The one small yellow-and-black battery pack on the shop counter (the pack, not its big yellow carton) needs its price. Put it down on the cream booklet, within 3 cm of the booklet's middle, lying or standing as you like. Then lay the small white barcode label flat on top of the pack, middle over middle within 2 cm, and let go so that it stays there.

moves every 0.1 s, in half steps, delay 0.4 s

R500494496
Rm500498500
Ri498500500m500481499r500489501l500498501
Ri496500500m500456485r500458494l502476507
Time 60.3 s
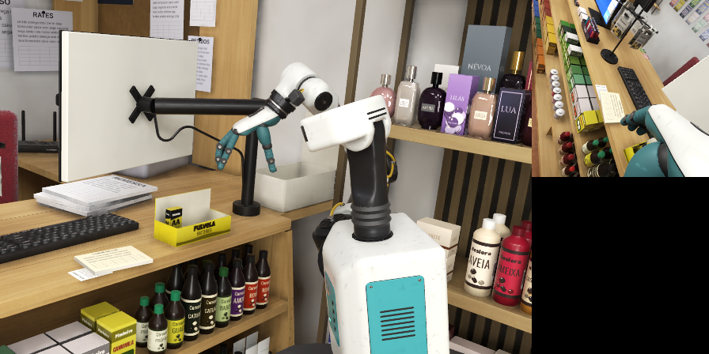C513 R495568563500600500400500492096t515488623i521606624m504606625r487607622l472604602e575569596

Ri495500500m502446462r502437467l506446496
Rm502461457r503451448l507440468
Ri498500500m502484470r502479458l505463455
Rl501490466
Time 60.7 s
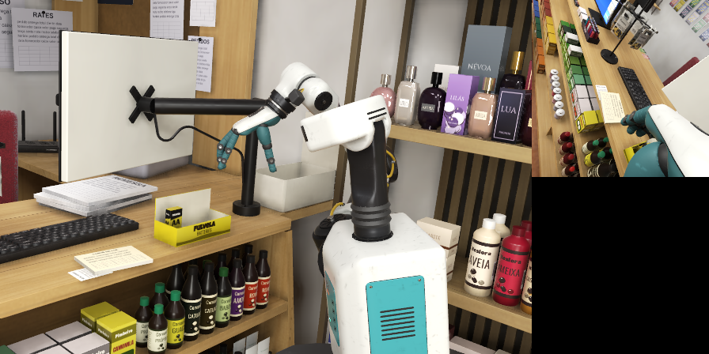C513 R495568563500600500400500492096t515488623i520606624m504593625r487598622l472602604e575569596

Rm500499494
Rm500500496r500500498l500502495
R500492496m500500497r500500498l500501497e490506507
R503482496r500500498l501500498e493496508
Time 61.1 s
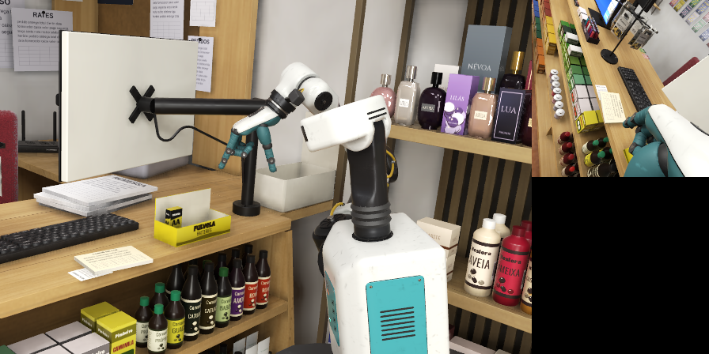C513 R495568563500600500400500492071t515488623i515605624m506544579r490539571l479538566e575569596

R504468495r500500498e496482509
R504454495501500502500e497466511
R502444495e508446502
R502438495r500501499e526424488
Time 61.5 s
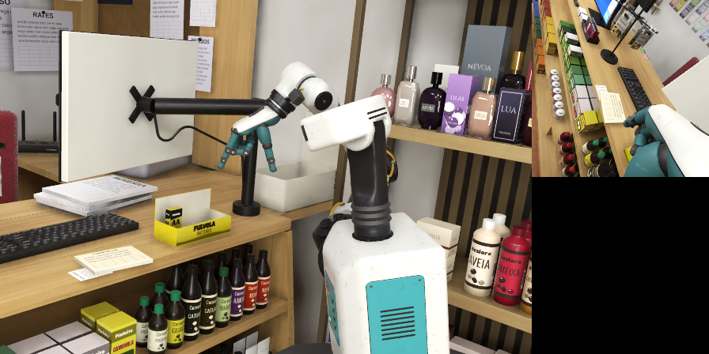C513 R496567563500600500400500492072t515488623i515606624m506544574r490539568l478539560e575568596

R502440495e523426488
R499446494e507444501
R497450495e497458511
R496448497e501450506
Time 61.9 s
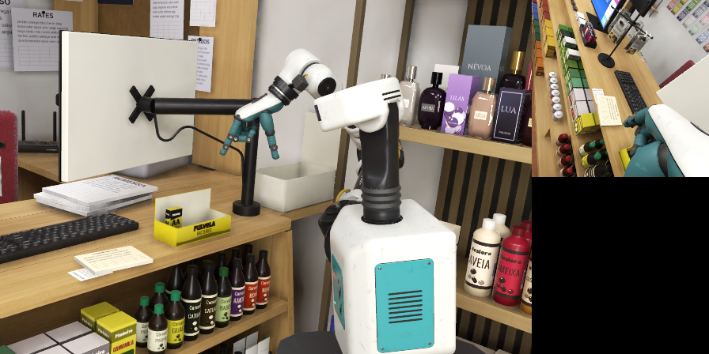C513 R496557563499600500400499492072t515488623i515606624m506544574r490540567l479539560e580555594

R496452497e498456508
R497452495e500454504
R497452495e500454504
R497454495e496460509
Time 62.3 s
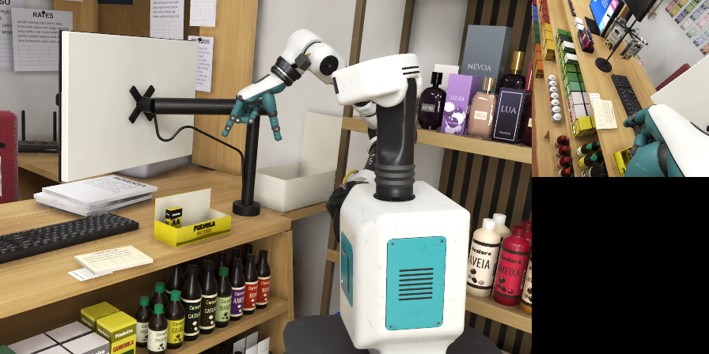C513 R496547563499600500400499492072t515488623i515606624m506544574r490540567l479539560e583542593

R497452495e498456508
R497454495e496458509
R497452495e497456506
R494454494e495458507
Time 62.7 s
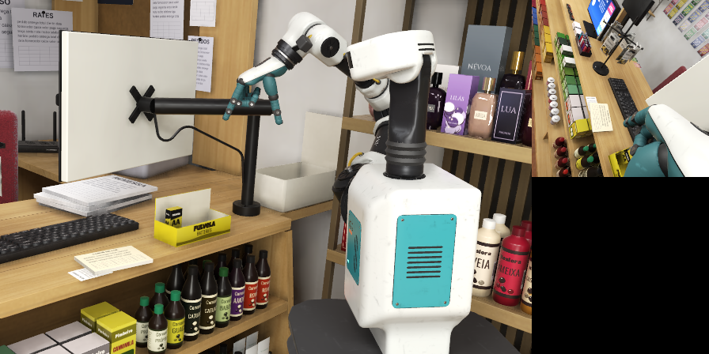C513 R496538563499600500400499492072t515488623i515606624m506544574r490540567l479539560e584531593

R495454496e493460508
R495458496e491466512
R495464496499500498500e482480521
R495474496e471498530
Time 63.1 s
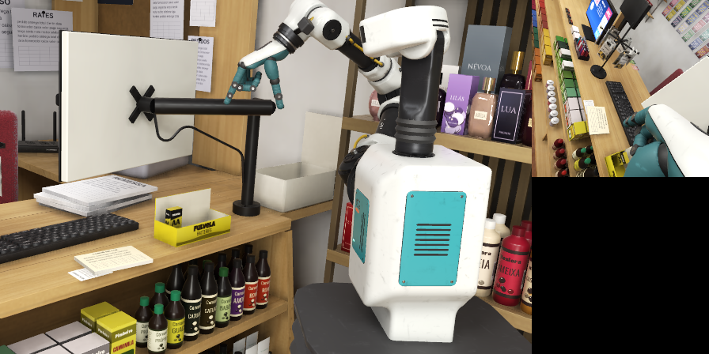C513 R496530563499600500400499492072t515488623i515606624m506544574r490540567l479539560e585520592

R495486496e477508524
Re486510512
hold
hold
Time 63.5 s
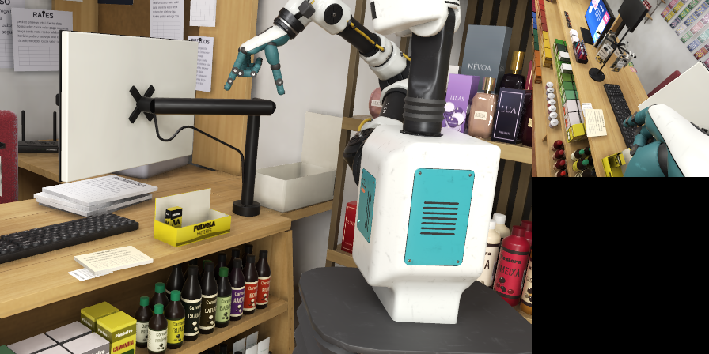C513 R496523563500600500400500492072t515488623i515606624m506544574r490540567l479539560e584514595

hold
hold
R495494496
R491494500502498499500
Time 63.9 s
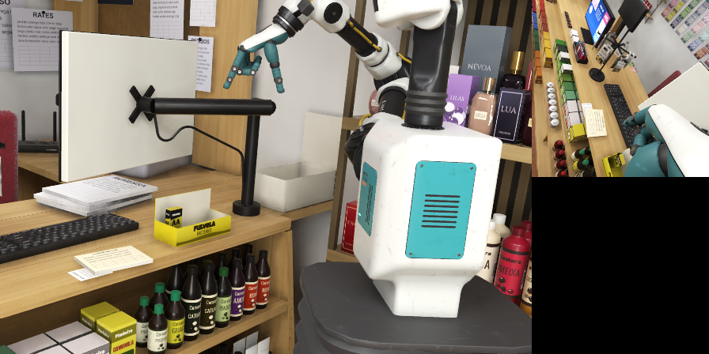C513 R496523563500600500400500492072t515488623i515606624m506544574r490540567l479539560e583515596

R484494504503492501500
R473494510503486501500
R462496518504480503500
R454498528504476503500
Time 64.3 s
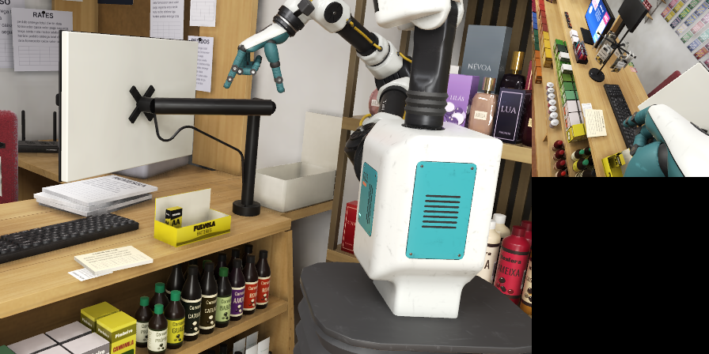C513 R495523563500600500400500491072t515488623i515606624m506544574r490540567l479539560e583514595

R444504535505472504500
R437512543505468504500
R429524550506466503500
R423538555506466503500
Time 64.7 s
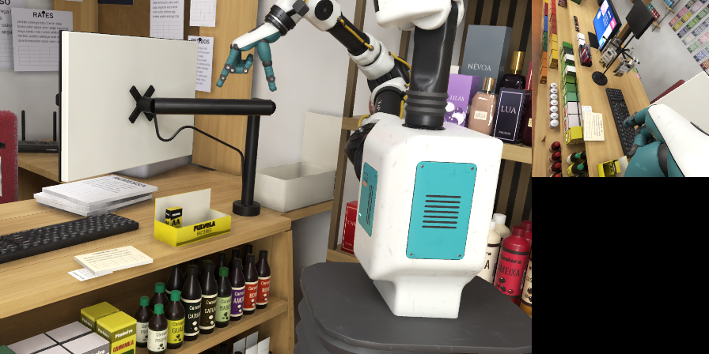C513 R489523568499600502402499479072t515488623i515606624m506544574r490540567l479539560e576517599

R419552560507464505500
R419570565505464504500
R422586565505466504500e428576510
R428604564504468503500
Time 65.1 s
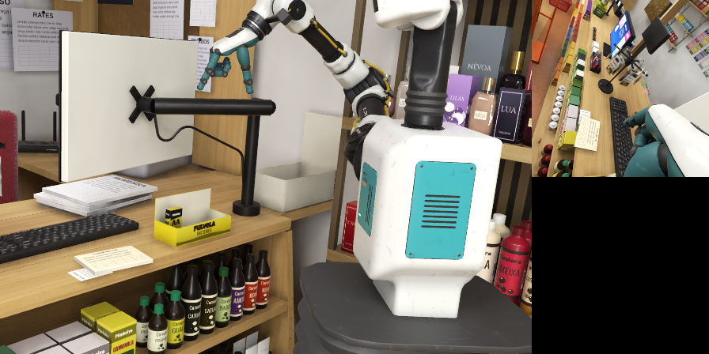C513 R476528578496600504410498457072t515488623i515606624m506544574r490540567l479539560e563525603

R435616560505470502500
R447626554505472502500
R459632545504474500500
R472630540504476498500
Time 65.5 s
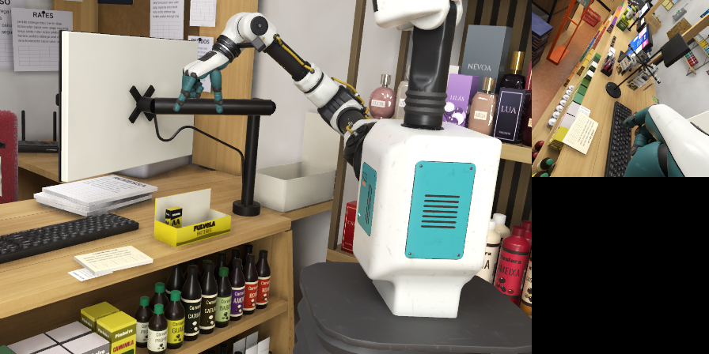C513 R460546592492600505423497436072t515488623i515606624m506544574r490540567l479539560e549539605

R480626531502478499500
R490616524502480499500
R498598517502484499500
R501578511502488499500
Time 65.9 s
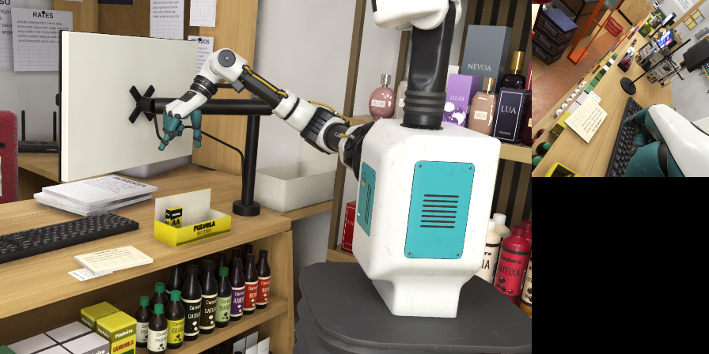C513 R451573603492600505436498423072t515488623i515606624m506544574r490540567l479539560e540554604

R503554505502492499500
R505530502502494499500
hold
hold
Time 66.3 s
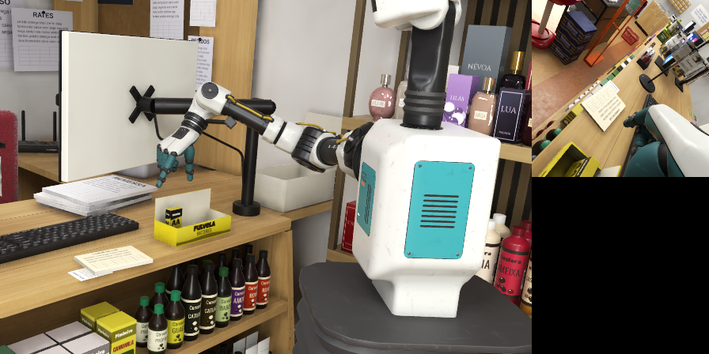C513 R449595607492600504446499416072t515488623i515606624m506544574r490540567l479539560e537564602

hold
R501496497
R501500497t500505501i500495501
R504520500500502500500t500512502i500489502
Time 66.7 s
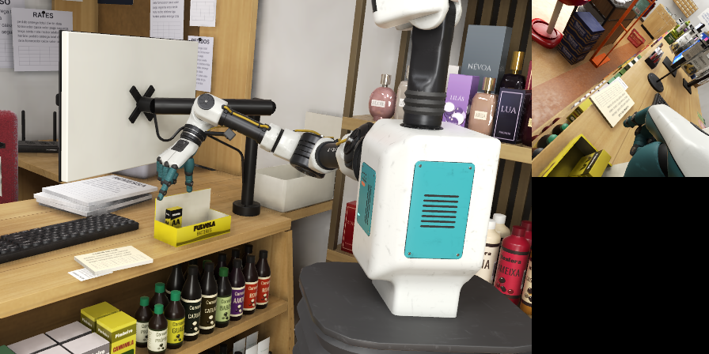C513 R450599608492600505448500414072t515488623i515606624m506544574r490540567l479539560e537566601

R506538503t500514501i500487501
R506546503t500512500i500487500
R503542501500502500500t500510500i500489500
R500536500t500501500i500499500
R499530498t500507500i500494500m500500499r500500498l500501499
